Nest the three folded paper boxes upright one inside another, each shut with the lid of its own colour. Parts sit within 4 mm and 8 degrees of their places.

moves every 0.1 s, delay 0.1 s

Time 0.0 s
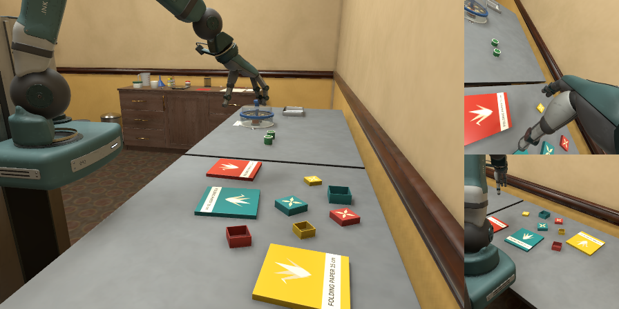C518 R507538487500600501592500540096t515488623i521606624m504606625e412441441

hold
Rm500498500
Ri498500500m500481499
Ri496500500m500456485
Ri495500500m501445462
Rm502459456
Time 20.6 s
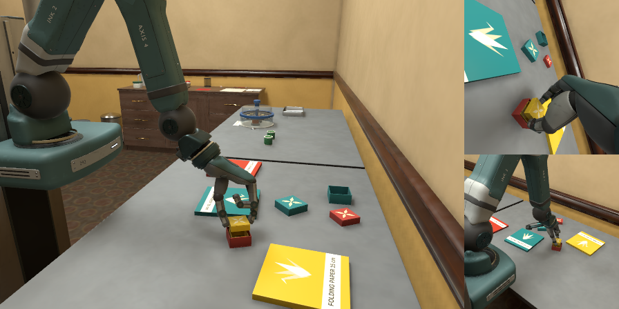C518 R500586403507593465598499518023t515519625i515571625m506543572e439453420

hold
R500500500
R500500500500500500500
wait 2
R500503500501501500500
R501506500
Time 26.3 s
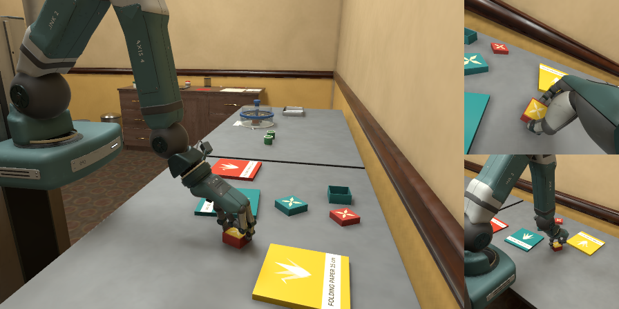C518 R499591401520596521576498436027t515516625i515574626m506543571e444457414

R500488500
R502477502
R510471508500497500500
R521471515499494501500
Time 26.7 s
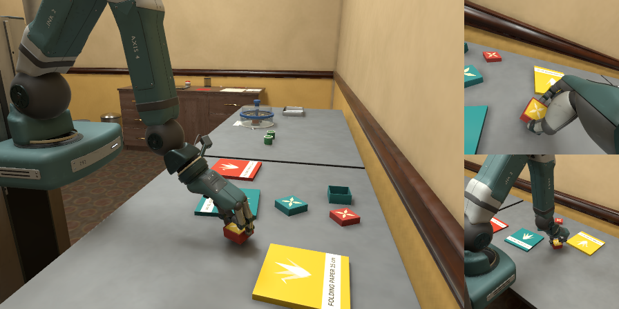C518 R500587402526594524572498430027t515516625i515574626m506543571e440454415

R533479522498490501500
R541489529498488501500
R545496533498488501500
R546499534498489501500
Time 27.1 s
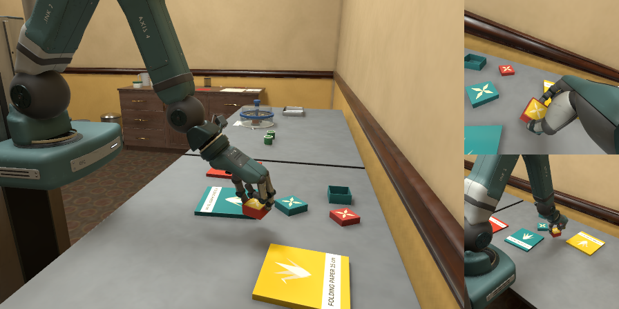C518 R512578410521595524580498440027t515516625i515574626m506543571e437451421

R546499534498489501500
R546500534498489501500
R546500534498490500500
R545500534498491500500
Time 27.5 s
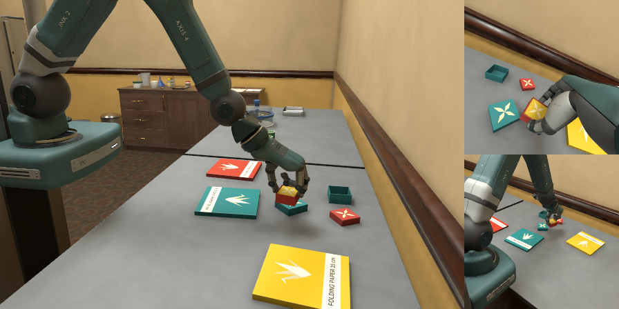C518 R532577423515596525589498454027t515516625i515574626m506543571e446457426

R545500534498491500500
R545500533498491500500
R545500533498492500500
R543500532498493500500
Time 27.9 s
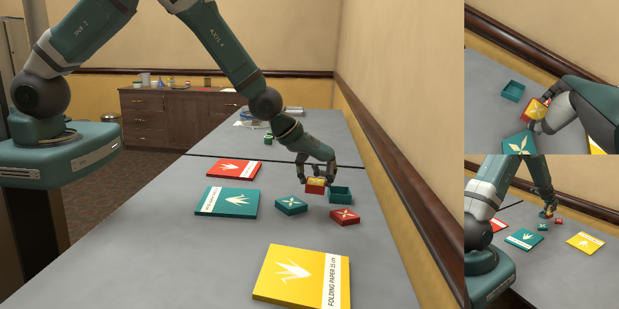C518 R551578437510597523594498467027t515516625i515574626m506543571e456465431

R536503526499494500500
R528506520499495499500
R517509513499497499500
R510511508
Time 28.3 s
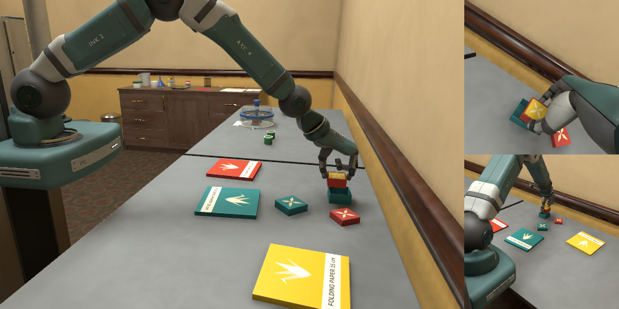C518 R567579448507597522597498476027t515516625i515574626m506543571e464476436

R505508504
R502504501500500500500
R500501500
hold
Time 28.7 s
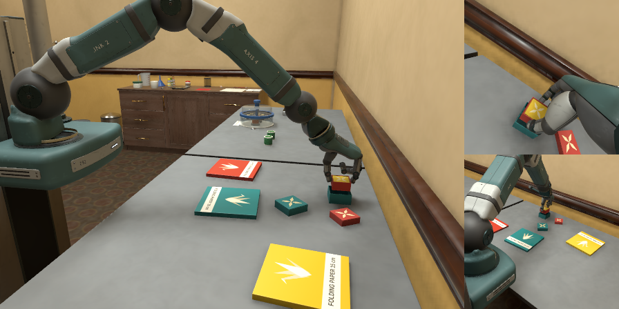C518 R570582450507597522597498478027t515516625i515574626m506543571e466480437

hold
hold
R500503500499499500500
R501506501499498501500
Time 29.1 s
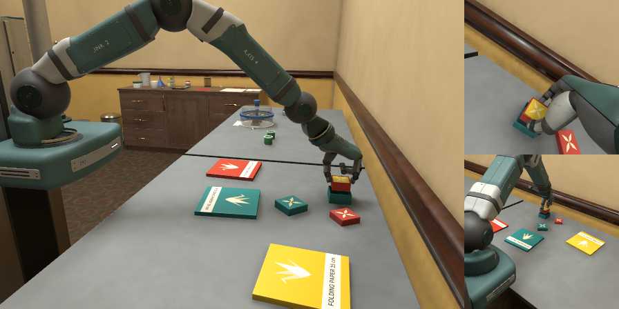C518 R570582450507597522597498478027t515516625i515574626m506543571e466480437

R501508501
R500509500
R499508500500500500500
R500508500
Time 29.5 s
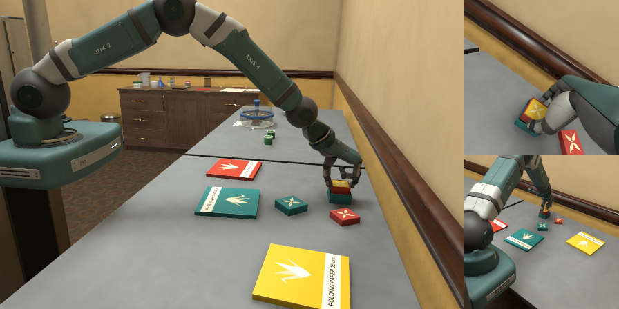C518 R570586450506598521598498479027t515516625i515574626m506543571e468482437

R500505500
hold
hold
hold
Rt499502500i500498500
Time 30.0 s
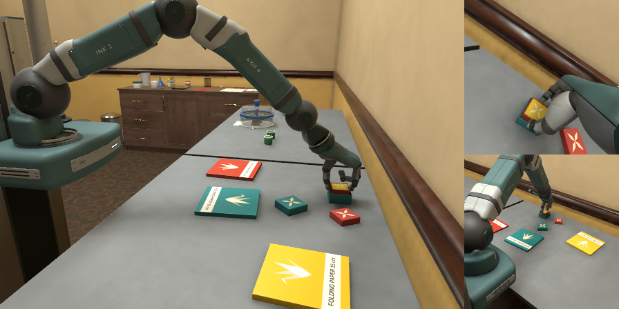C518 R570588450506598521598499479027t515516625i515574626m506543571e468483437

Rt500501500i500499500
Rt500499500i500501500
Rt500497500i500503500
Rt500494500i500505500
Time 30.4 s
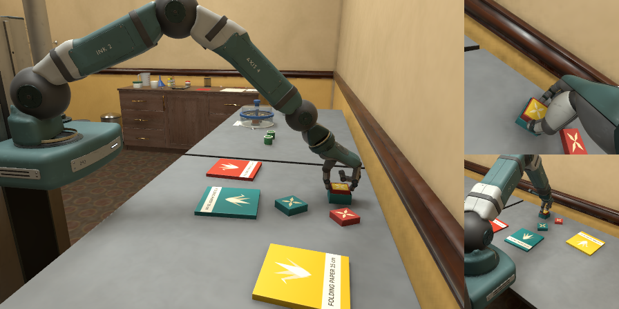C518 R570588450506598521598499479029t515515625i515575626m506543571e468483437

Rt500494500i500508500m500500501
Rt500498500i500505500m500500502
Rm500500503
hold
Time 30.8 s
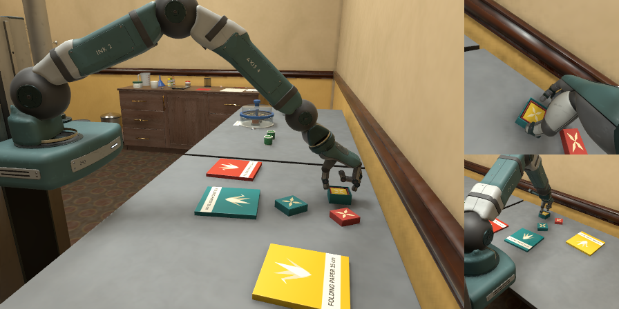C518 R570588450506598521598499479037t515511625i515582626m506543573e468483437

Rt500501500
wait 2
R500492498499499500500t500494500i500506500
R499484494497497499500
R497486488493493499500
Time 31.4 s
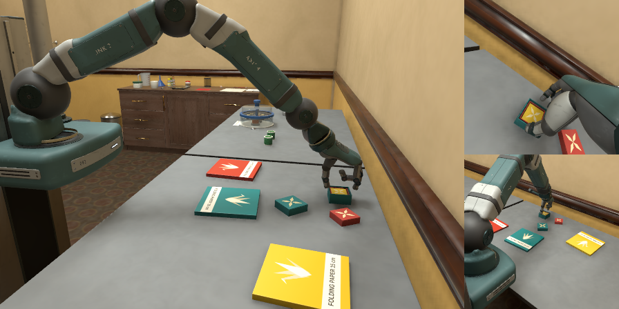C518 R570585449506598520598498480040t515509625i515585626m506543574e468483437

R495492483490490499500t500498500
R495497480488488499500
R495498478487487499500
R495499478487487499500
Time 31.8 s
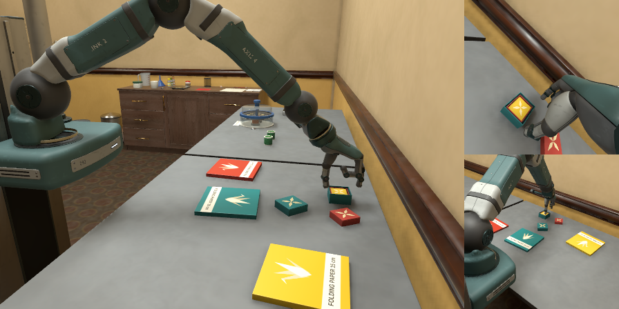C518 R568582442506600505600495496045t515506625i515588626m506543574e466479435

R495500478487488499500
R495501478487488499500
R494503478487488499500
R495505479487488499500
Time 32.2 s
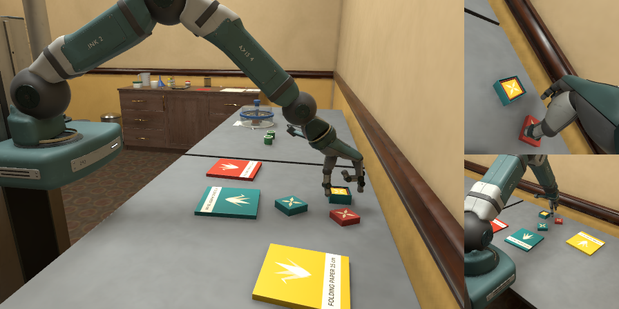C518 R565582432508599487599494515045t515506625i515588626m506543574e465477432

R496507481488489500500
R497509486492493500500
R498510491495496500500
R499508496
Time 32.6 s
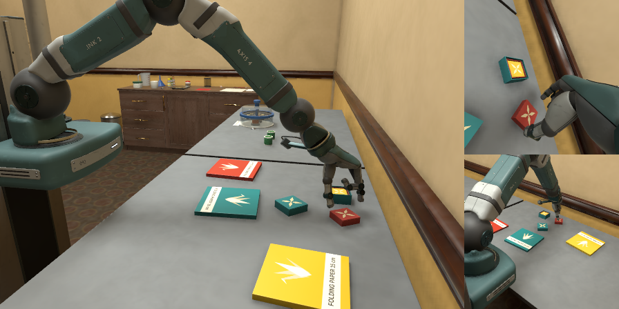C518 R564586424511596474596497529045t515506625i515588626m506543574e465477429

R499505498499499500500
hold
hold
hold
R500506499i500501500
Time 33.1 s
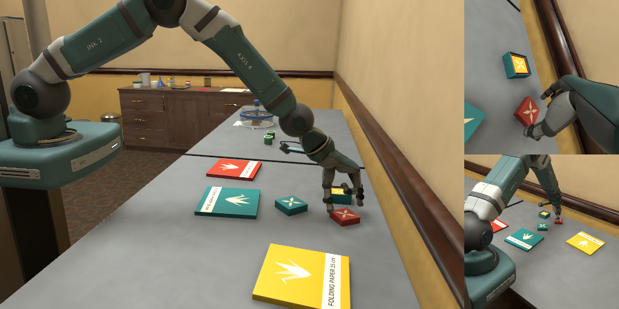C518 R563587424511596473595498531045t515506625i515588626m506543574e466478429

R499513499t500501500m500500499
R500514499t500504500i500498500m500501500
R500511500
R500506500m500500501
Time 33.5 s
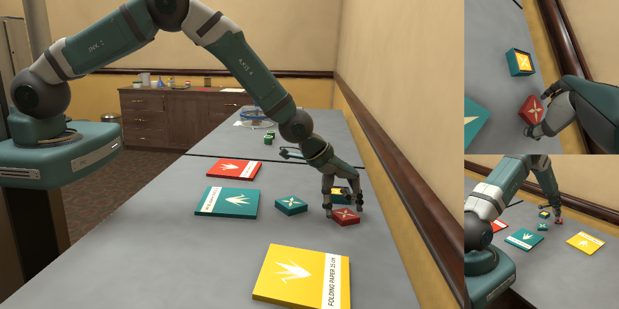C518 R563592423511596473595498531044t515507625i515588626m506544574e467481429

Rt500502500i500498500
hold
Rt500507500i500492500
Rt500510500i500491500
Ri500491500
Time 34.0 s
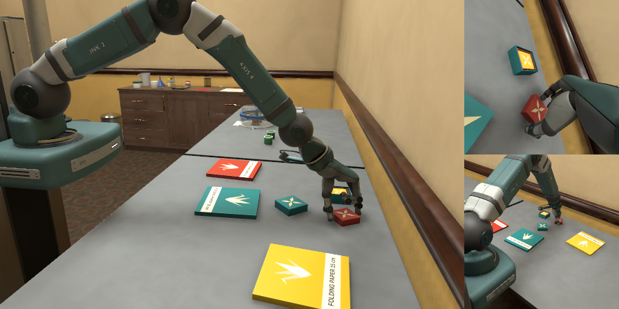C518 R563593423511596473595498531037t515511625i515583626m506544575e468482429

Rt500502499i500499499m500500499
Ri500499499m500500498
Rm500500497
Rt500502500i500498500
hold
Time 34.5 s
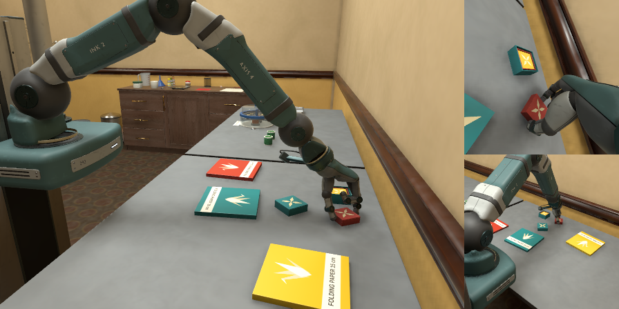C518 R563593423511596473595498531030t515516624i515578625m506544572e468482429

hold
R500500499502502501500
R500500499504505501500
R501500499507509502500
R501500498510512503500
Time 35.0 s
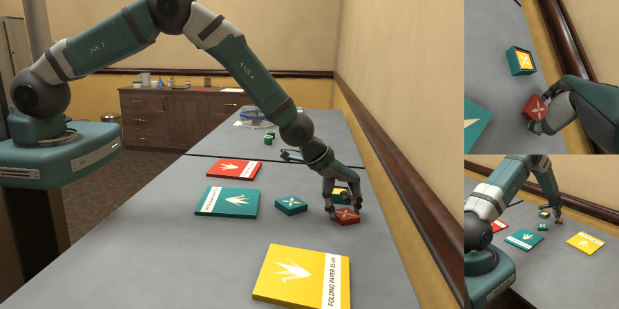C518 R563593423509596475596498527030t515516624i515578625m506544572e468482428

R501500498511514502500
R500500498511515501500
R500501498511514501500
R500501497511514501500
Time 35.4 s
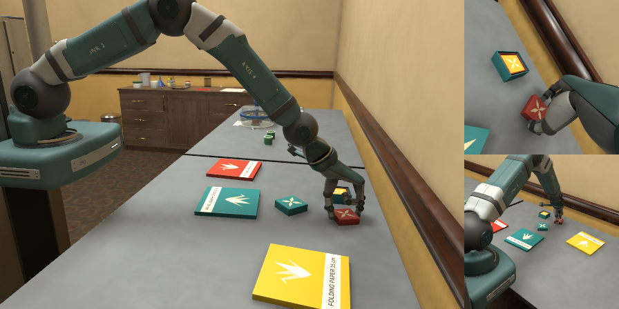C518 R564593423503599489600498507030t515516624i515578625m506544572e468482427

R500500497511515500500
R500500498511515499500
R499500498510514498500
R499501498510514498500
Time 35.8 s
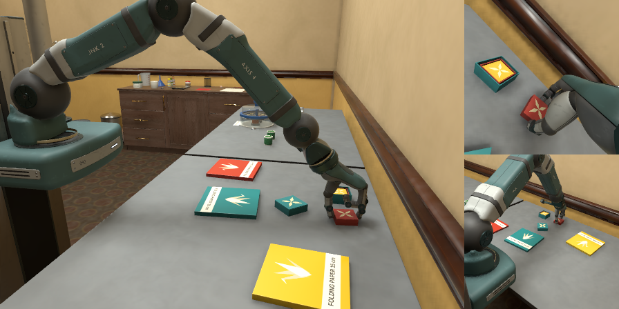C518 R564593423503600505599498485030t515516624i515578625m506544572e468483426

R499500498511514497500
R499501497511514497500
R499501497511514496500
R499501498510513496500
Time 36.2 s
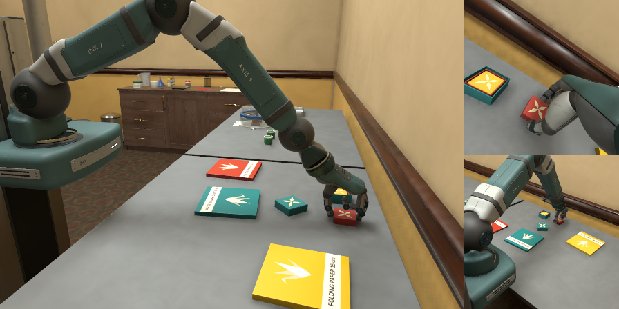C518 R563593423509598519593498464030t515516624i515578625m506544572e467482425

R498501499509511496500
R499498499507508496500
R499488500504504498500
R501477503
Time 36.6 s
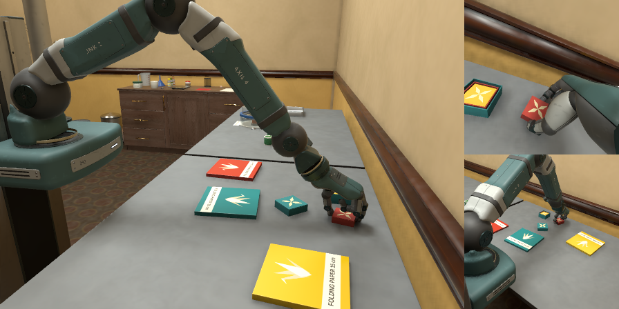C518 R563593422519594529586498449030t515516624i515578625m506544572e467481425

R503472514498496501500
R505474526496491502500
R508484539494487502500
R510493547494485502500
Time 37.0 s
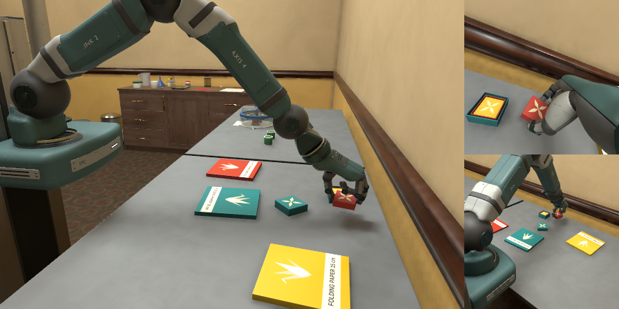C518 R564583428517594529589498454030t515516624i515578625m506544572e464476427

R509500545494486503500
R507503537495488502500
R505506525497492501500
R503508516498495500500
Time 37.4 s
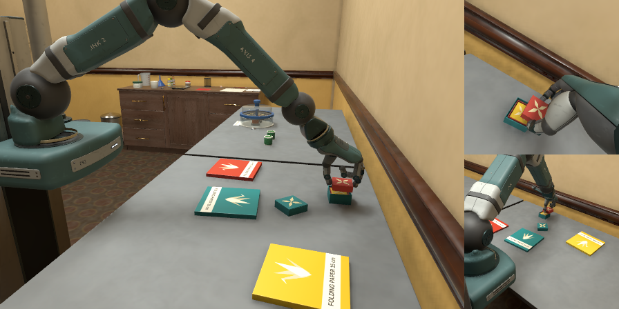C518 R568582445508597523596498473030t515516624i515578625m506544572e466478435

R502505509499497500500
R500503505
hold
hold
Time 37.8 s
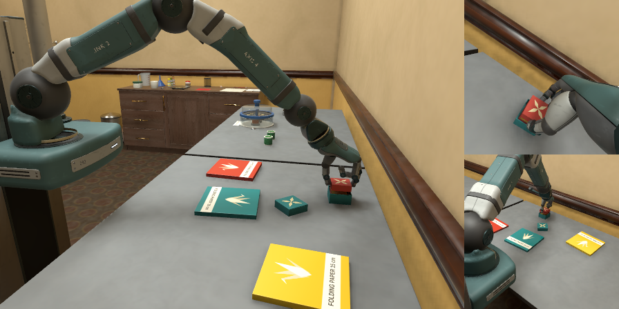C518 R569584450507597522597498478030t515516624i515578625m506544572e467481437

hold
R500503501499499500500
R500506502499498500500
R500508501
R500507500
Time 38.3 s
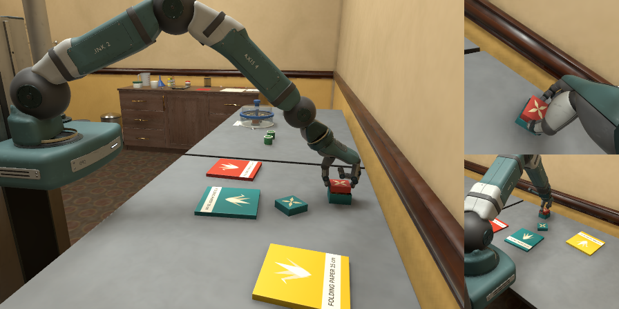C518 R569586450506598521598498479030t515516624i515578625m506544572e467482437

R500505500
R500502500
hold
hold
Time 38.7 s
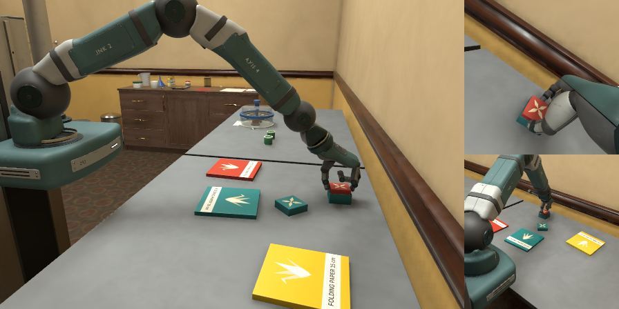C518 R569588450506598521598498479030t515516624i515578625m506544572e468483437

Rt500501500i500499500
Rt499500500i500500501
Rt500498500i500502500
Rt500495500i500504500
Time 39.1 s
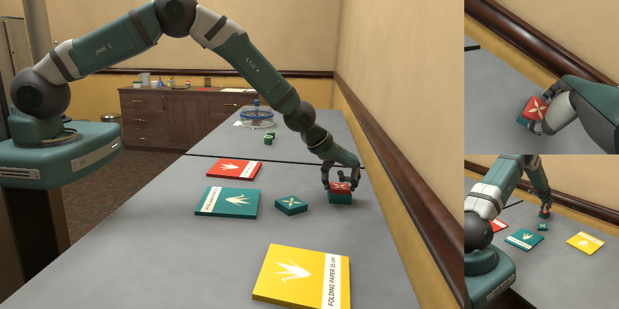C518 R569588450506598521598498479030t515516624i515579626m506544572e468483437

Ri500505499
Rt500496500i500503500m500500501
Rm500500502
hold
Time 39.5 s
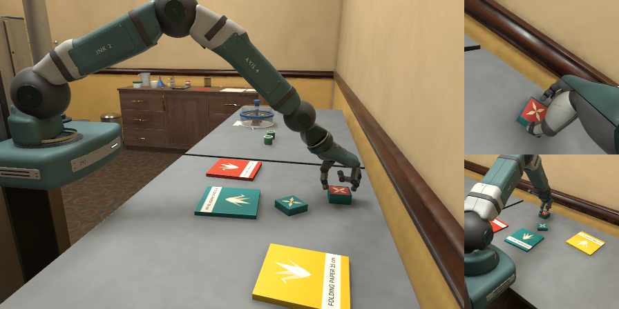C518 R569588450506598521598498479037t514511624i515584625m506544572e468483437

Rt501499500
Rm500500501
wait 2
R497491499499498500500t500491500i501509500
R494483498497496499500
R487484496494493499500
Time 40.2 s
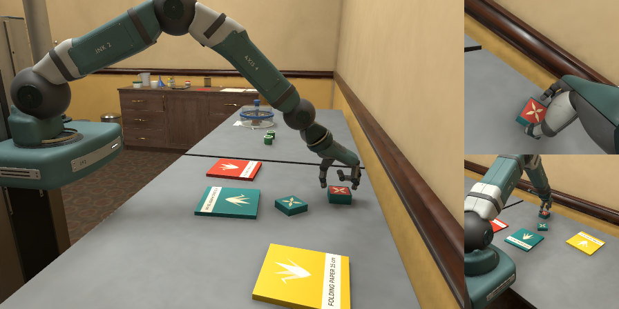C518 R568586450506598520598498481045t515506624i515588626m506544574e468482437

R479491493490489499500
R476495492488487498500
R475497493488486498500
R475499493488486498500
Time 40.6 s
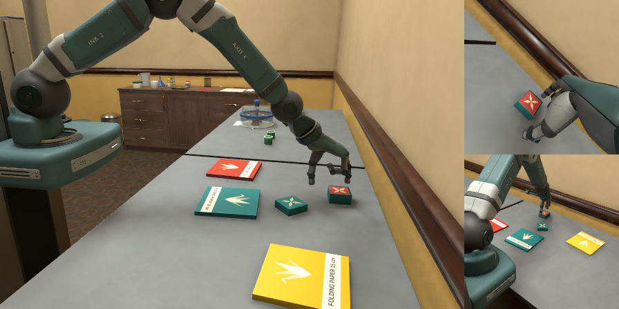C518 R560582447507600506600493498051t515501624i515592626m506544574e462474437

R475500493488486498500
R474500492488486499500
R474501492488486499500
R474502492487486498500
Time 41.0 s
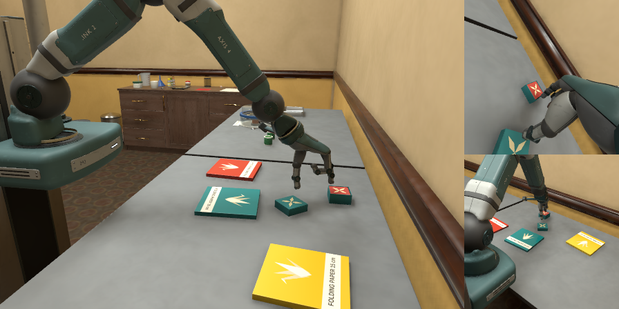C518 R549582443509599490598493520052t515501624i515592626m506544574e457467436

R475503493488486498500
R476505493488487499500
R478507493489488499500
R483511495492492499500
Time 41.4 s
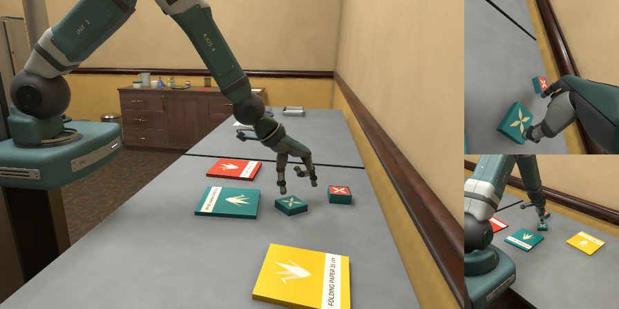C518 R538583440516595474592496540052t515501624i515592626m506544574e453463436

R490512497496495500500
R495509498498498500500
R498504499499499500500
hold
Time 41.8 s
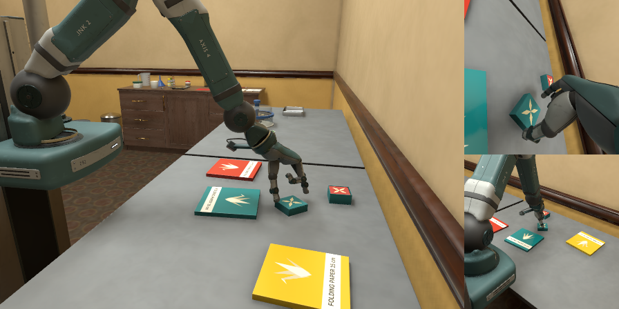C518 R534587438519593469589498546052t515501624i515592626m506544574e453463435

hold
hold
R500507499t500503500i500499500
R500513499m500500499
R500514500t500502500m499500500
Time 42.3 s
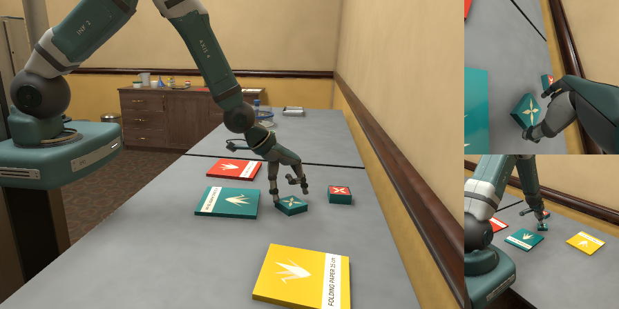C518 R534588438518593469589498546051t515502624i515592626m506544574e454464435

R500511500t500502500i500498500m500500499
Ri500497500m500500501
Rt500503500i500499500m501500500
R500500500t500501500i500498500m500500501
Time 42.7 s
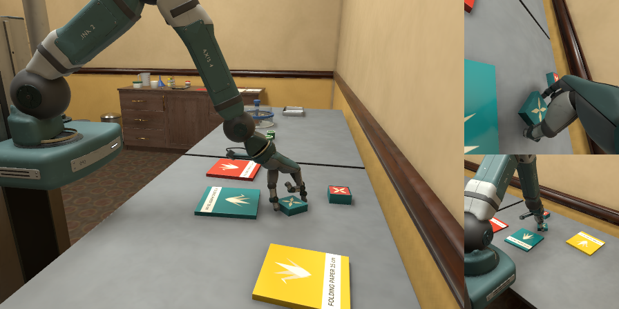C518 R534593438518593469589498546047t515504624i516590626m506544574e457467436

Rt500502500m500500499
Rt500505500i500496500m499500500
Ri500490500
Rt500505500i500496500m500500501
Rt500504500i500496500
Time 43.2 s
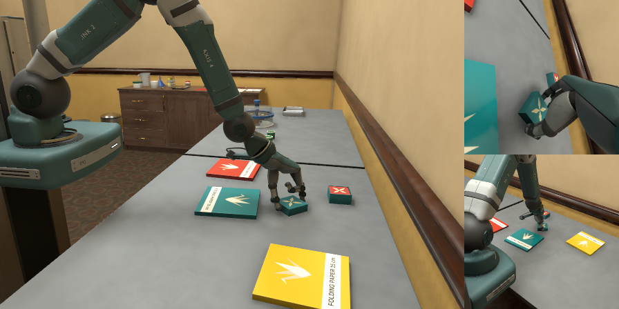C518 R534593438518593469589498546038t515510624i516583626m506543574e457467436

Rt500501500
Rm500500498
hold
Rt500501500m500500498
Rt500502500
Rm500500499
R500500500501501500500
R500500499503503501500
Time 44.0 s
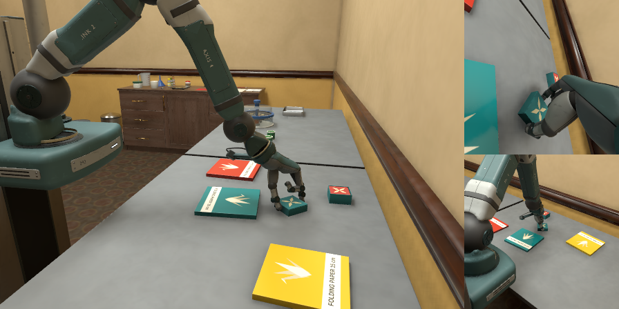C518 R534593438518593469589498546038t515510624i516582626m506544572e457467436

R501500499505507503500
R502500499508510504500
R501500498510512504500
R501500498510514504500
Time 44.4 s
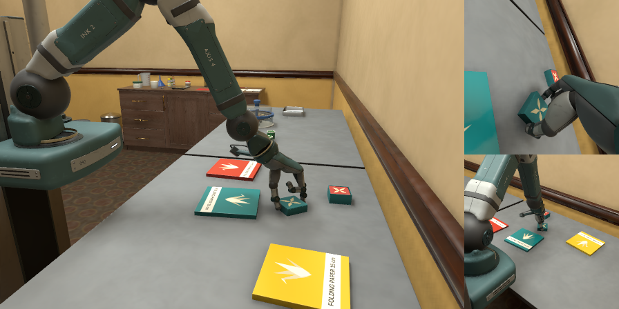C518 R534593438511597476593498536038t515510624i516582626m506544572e457467435

R501500498510514503500
R501501498510514502500t501502500
R500500498510514502500
R500500498510514502500
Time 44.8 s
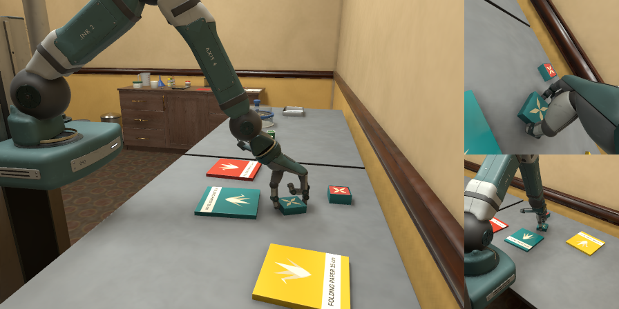C518 R534593438504599490599498516038t515510624i516582626m506544572e457467434

R501500497510514501500i500498500
R501500497510515500500
R500500498511515499500
R499500498510514499500
